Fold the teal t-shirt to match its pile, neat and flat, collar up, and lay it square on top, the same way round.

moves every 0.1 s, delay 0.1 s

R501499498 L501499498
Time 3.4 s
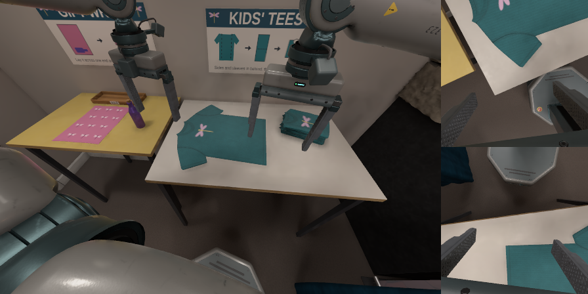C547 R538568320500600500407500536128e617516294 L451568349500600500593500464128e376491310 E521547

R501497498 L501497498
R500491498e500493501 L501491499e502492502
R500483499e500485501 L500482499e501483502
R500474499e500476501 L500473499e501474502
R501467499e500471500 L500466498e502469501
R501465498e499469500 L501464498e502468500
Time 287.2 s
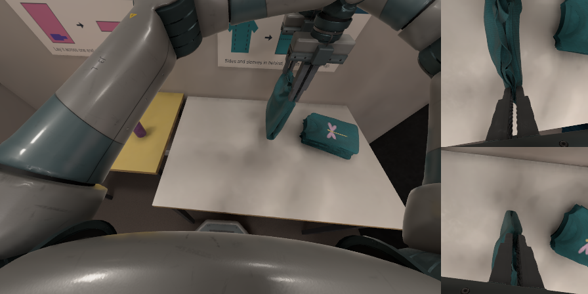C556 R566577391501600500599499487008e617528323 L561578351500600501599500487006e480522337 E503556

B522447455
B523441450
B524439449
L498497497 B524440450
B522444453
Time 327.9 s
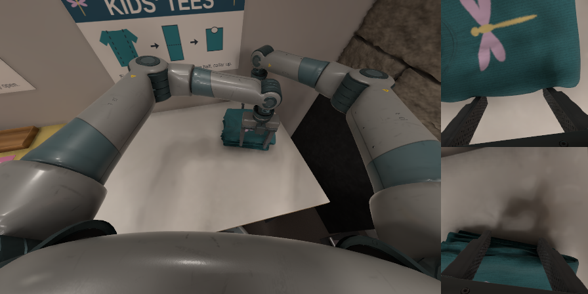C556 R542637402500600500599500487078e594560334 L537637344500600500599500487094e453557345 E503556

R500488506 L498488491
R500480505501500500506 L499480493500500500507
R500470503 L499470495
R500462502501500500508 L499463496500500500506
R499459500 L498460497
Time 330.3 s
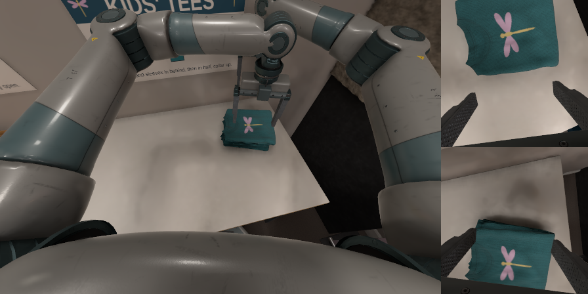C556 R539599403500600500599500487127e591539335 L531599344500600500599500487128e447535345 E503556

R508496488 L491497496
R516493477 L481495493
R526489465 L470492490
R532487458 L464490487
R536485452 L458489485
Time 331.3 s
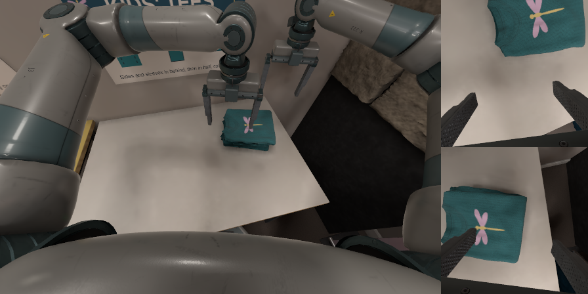C556 R561591375500600501599500487127e622537320 L507593336501600500599500487128e425532344 E503556

R545483440498500500500 L449488482e451492486
R543483442 L450488483e451492484
R541484446 L453489484e456495484
R538485449 L457490485e459497484
R533487456 L462491487
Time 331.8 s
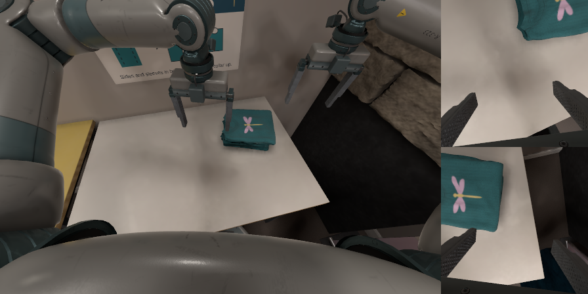C556 R578585352500600501599500487127e642535302 L487589330501600500599499487128e405529339 E503556

R528489462 L468492489
R518492475 L478494493
R509496486 L488497496
hold
hold
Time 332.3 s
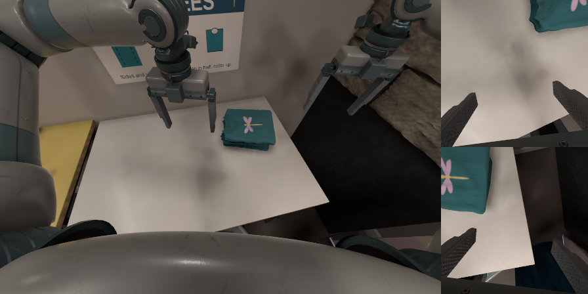C556 R587581341500600500599500487127e651535289 L477587327500600500599500487128e393529334 E503556

R500499499
hold
hold
hold
hold
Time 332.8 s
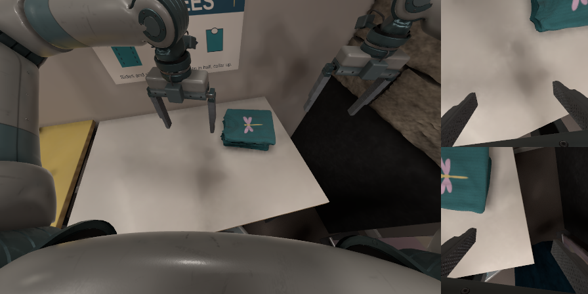C556 R588581341500600500599500487127e651535289 L477587327500600500599500487128e393528334 E503556

hold
hold
hold
hold
hold
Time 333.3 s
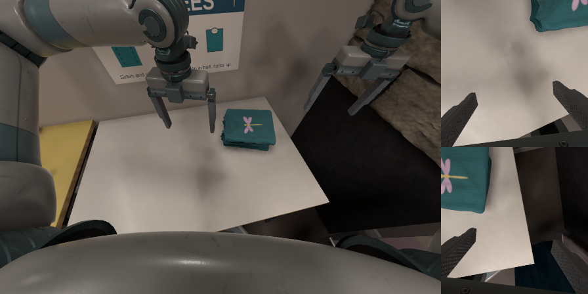C556 R588581341500600500599500487127e651535289 L477587327500600500599500487128e393528334 E503556

hold
hold
hold
hold
hold
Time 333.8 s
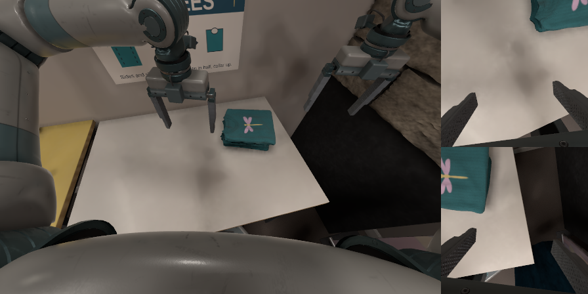C556 R588581341500600500599500487127e651535289 L477587327500600500599500487128e393528334 E503556

done
